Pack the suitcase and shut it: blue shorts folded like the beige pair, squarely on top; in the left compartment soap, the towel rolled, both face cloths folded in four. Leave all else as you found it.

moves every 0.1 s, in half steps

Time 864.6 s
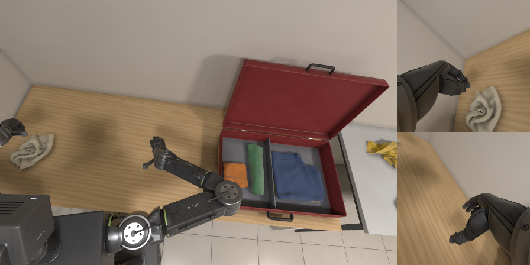C563 R475743344496599512464487592066t513500605i518578605m503579605r489580602l477580590e546681277 L326732356495599511541512410000t512449598i519458603m504460602r490458603l477456592e297673267

R526494481 L565450500507518502500t498515507i501495501
R526496481504500502500 L564450501506518503500t498515506
R526496481 L565452500504518502500i501496502
R526496481 L566452501504518502500i501496502
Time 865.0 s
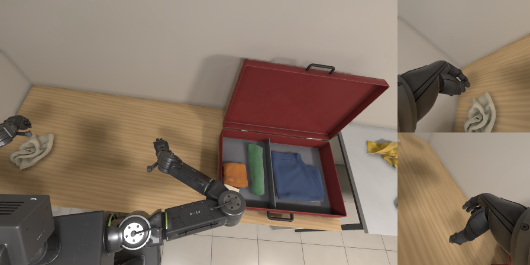C563 R479742341495599514464486592066t513500605i518578605m503579605r489580602l477580590e548683269 L336724356495599515532516406000t512449598i519457602m503459603r490458603l477456592e299670269

R526494481503500500500 L566450501506518500500e513474520
R526496481 L565452503506518500500t497515505i502496502
R526496481504500502500 L565452503504518502500
R525496483 L565456503504518502500
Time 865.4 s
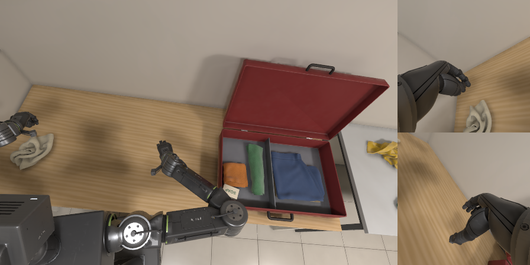C563 R483741339495599515464484592066t513500605i518578605m503579605r489580602l477580590e549685262 L347716357496598518522518404000t512451598i520457603m503460602r490458603l477456592e301666272

R520496484 L565458505506518503500
R516496488501500501500 L563462507506516500500
R513498491503502500500 L562466511506514500500i501497502
R510498493 L562472514506514500500
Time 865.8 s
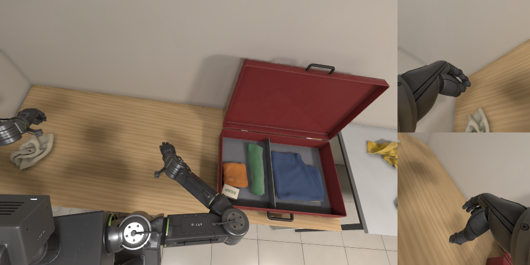C563 R486741337494598516464483592066t513500605i518578605m503579605r489580602l477580590e550686256 L358710358497598521513521403000t512453599i521456604m503460602r490458603l477456592e304663277

R506498495503504500500 L563476515506512500500t496512504e528480537
R504498496e500494494 L562478517506512500500i501497501e531480537
R503498497503504503500 L562480517504512499500e531482537
L562480517504514499500e533484535
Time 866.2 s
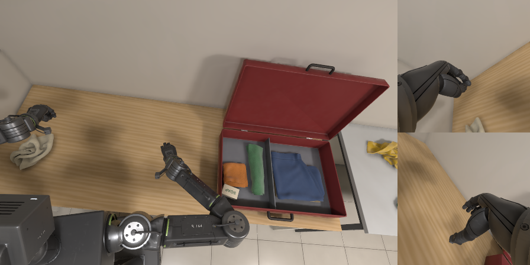C563 R488741337494598518466481592066t513500605i518578605m503579605r489580602l477580590e550686255 L368706361498597524506524403000t513455599i522454605m503460602r490458603l477456592e309660283

R502498496504502502500 L563480518506514497500
R502498496503502500500 L563480518507512499500
R503498497503504500500 L562480517507512499500t496512504i499501501m500498502
R503500497 L560480518506512500500t496509503i498504500m500500501
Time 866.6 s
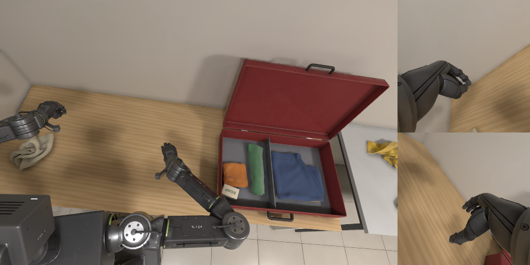C563 R488741336494598519468480592066t513500605i518578605m503579605r489580602l477580590e550686253 L378703365501596527500527404000t512459601i522453606m503458604r490458603l477456592e314658289

R503500497503504500500 L560480518506512500500t496508503
L560482518506512500500t498502501i498504499
R501498499503502500500 L562480517507512499500e538488530
R501498499503504500500 L562480517507514499500t499499500i499501500
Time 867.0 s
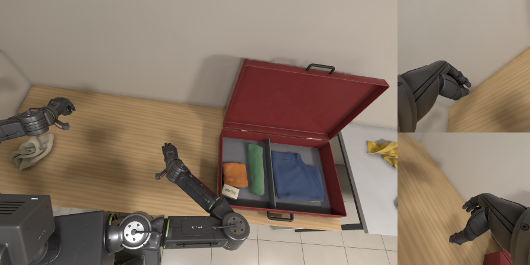C563 R489741336494598521469478593066t513500605i518578605m503579605r489580602l477580590e550686253 L389700368502596529493529405000t509467604i519457606m503457604r490458603l477456592e320657294

R503498497 L560480518507514499500t499498498i499502499m501500499
R502498496503504500500 L559480517504512499500t500486493i498509496m501503498
R500498497501502501500 L543486512t502476487i498515493m501507496
L524492505501504499500i498512494
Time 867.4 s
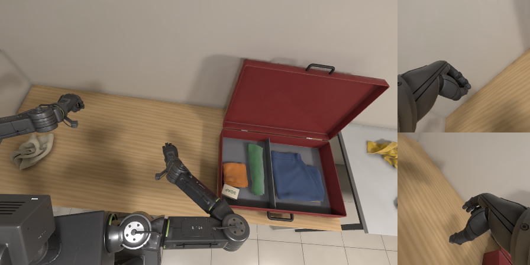C563 R489741336494597522471477593066t513500605i518578605m503579605r489580602l477580590e550687252 L398697371505595531487532406000t508462601i518463603m503456604r490458603l477456592e327656298

Lt501490496i500505498m500505498
Lt501500500i502498501m500503499
Lt501506502i501495502m500502499
L479510489497496500500t500510502i501491503m500497500r499495501l498496501
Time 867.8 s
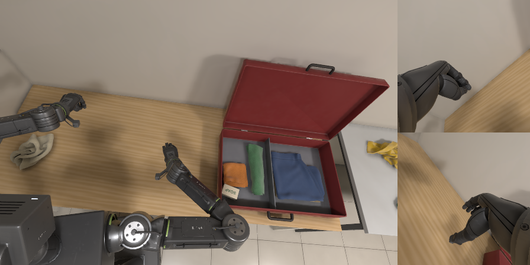C563 R489741337493597522471477593066t513500605i518578605m503579605r489580602l477580590e550687252 L399697372505595532486532406000t508462601i518463603m503455605r490458603l477456592e327656299

L453524478497490500500t499523504i502479505m499485502r499484502l497486502
L431536469494486500500t498534502i501469503m500470501r499468500l498471500
L418542464494484500500t501531501i500471500m501474500r500473499l500471498
L414544462492484500500t502520499i498482498m501484499r501483498l501482497e448518461
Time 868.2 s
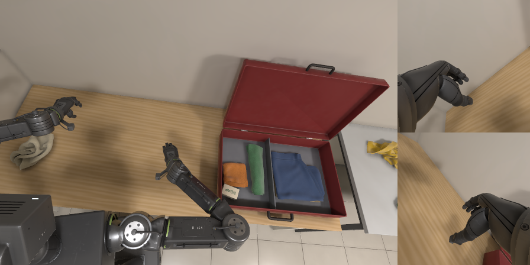C563 R489741337493597522471477593066t513500605i518578605m503579605r489580602l477580590e550687252 L391702368504595530492530405046t507492605i519435608m503431607r488432604l474431593e321659295

L414546462492484500500t503508499i499488497m501491498r501490498l502491497e451516458
L415546461492484500500t502502500i499493499m500495499l502496498
L415546461492482500500t502500500
L414546462492482500500
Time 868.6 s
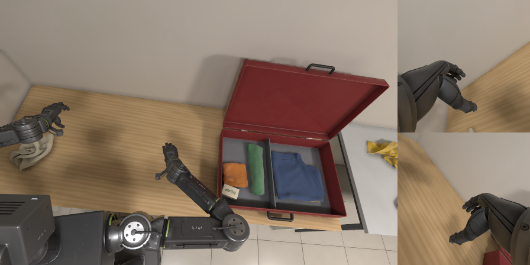C563 R489741337493597522471477593066t513500605i518578605m503579605r489580602l477580590e550687252 L377709362501597526501526403065t510500604i518422605m503423605r489422602l477422590e312662288

L414546462492482500500l500499500
L414546462492482500500t501500500
L415546464493484501500e461522449
L415546464493484501500t501499500
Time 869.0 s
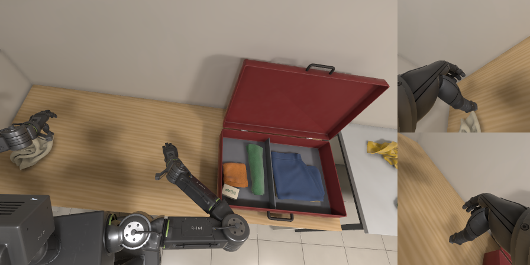C563 R489741337493597522471477593066t513500605i518578605m503579605r489580602l477580590e550686252 L363717357499598522511522403065t512500604i518422606m503422605r489422602l477420590e305667279

L415544464493484501500
L415544461492482500500
L414544462492482500500
L417546463492482500500
